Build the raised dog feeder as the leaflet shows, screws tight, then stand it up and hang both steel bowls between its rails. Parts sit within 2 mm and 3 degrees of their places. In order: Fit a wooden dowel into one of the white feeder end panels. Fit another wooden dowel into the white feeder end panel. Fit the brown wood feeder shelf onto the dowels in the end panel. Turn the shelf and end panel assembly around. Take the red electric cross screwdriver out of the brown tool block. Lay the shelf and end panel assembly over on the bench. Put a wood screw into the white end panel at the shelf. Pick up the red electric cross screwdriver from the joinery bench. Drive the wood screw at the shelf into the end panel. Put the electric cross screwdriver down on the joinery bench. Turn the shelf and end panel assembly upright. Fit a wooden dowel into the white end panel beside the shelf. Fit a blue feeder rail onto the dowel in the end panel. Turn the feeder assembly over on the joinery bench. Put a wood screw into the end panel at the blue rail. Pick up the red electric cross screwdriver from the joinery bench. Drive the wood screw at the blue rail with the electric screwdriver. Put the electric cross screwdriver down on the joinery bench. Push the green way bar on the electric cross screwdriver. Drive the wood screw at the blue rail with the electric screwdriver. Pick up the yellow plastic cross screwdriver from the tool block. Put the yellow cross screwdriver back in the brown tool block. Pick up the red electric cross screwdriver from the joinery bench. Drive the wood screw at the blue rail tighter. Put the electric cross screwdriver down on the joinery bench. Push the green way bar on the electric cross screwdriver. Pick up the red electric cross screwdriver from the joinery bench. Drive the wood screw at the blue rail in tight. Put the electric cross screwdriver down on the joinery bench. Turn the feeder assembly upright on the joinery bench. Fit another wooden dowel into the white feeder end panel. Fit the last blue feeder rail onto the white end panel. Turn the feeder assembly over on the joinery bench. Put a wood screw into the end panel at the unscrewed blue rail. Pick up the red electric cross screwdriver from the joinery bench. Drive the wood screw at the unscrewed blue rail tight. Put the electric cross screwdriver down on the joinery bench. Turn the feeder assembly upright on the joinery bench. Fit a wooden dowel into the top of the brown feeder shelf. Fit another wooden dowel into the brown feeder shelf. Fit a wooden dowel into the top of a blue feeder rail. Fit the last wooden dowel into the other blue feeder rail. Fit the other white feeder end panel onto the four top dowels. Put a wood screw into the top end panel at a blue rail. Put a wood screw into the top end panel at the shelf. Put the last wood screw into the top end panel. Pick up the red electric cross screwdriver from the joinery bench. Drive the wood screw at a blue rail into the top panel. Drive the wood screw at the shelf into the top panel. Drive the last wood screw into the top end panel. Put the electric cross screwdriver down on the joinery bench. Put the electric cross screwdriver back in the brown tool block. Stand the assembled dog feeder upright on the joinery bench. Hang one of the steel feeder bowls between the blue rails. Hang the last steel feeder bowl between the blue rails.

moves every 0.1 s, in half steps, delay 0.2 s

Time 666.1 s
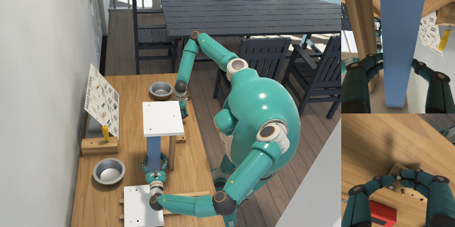C543 R522812581500600500566500424012t500485630i512514631m488514631e544703632 L488778472489499599401502489053t500534645i512464647m488464646e555741393

R498504501
R500504500
hold
hold
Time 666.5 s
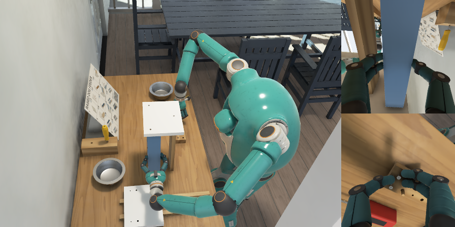C543 R521813581500600500566500425012t500485630i512514631m488514631e544704632 L488778472489499599401502489053t500534645i512464647m488464646e555741393

hold
hold
hold
hold
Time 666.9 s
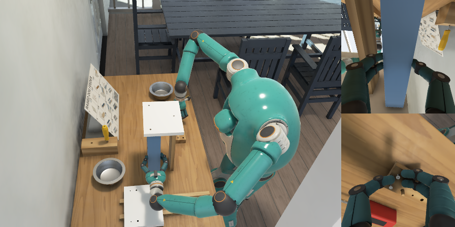C543 R521813581500600500566500424012t500485629i512514631m488514630e544704632 L488778472489499599401502489053t500534645i512464647m488464646e555741393

hold
hold
hold
hold
